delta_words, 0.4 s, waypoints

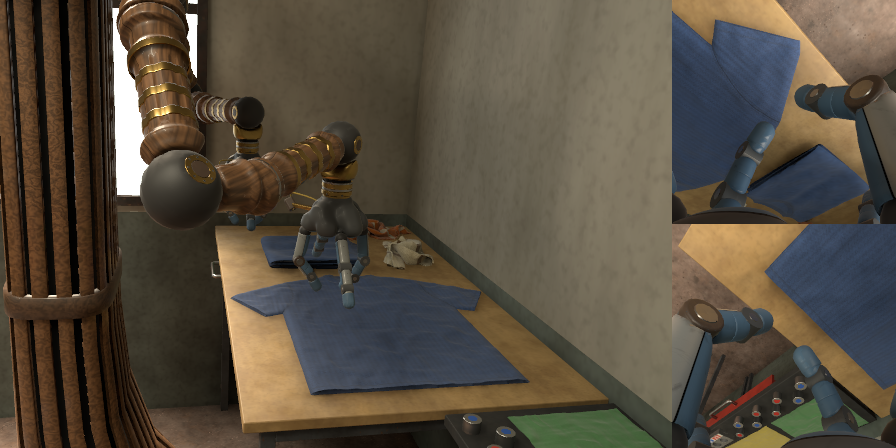R 19 445 1192, 0 100 0, 97 0 23, 35, tips 0 -27 179, 146 0 158, 0 27 179, -146 0 157. L -215 446 1649, 0 100 0, -97 0 -23, 35, tips 0 27 179, 146 0 157, 0 -27 179, -146 0 157. Base. Camera 1484, 2 26 97, 100 -7 0

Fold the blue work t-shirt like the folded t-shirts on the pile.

R left 1 down 102 close 1t500501500i500500500m500500500r500500500 L down 102 close 1t500500500i500500500m500500500r500500500 B500500500
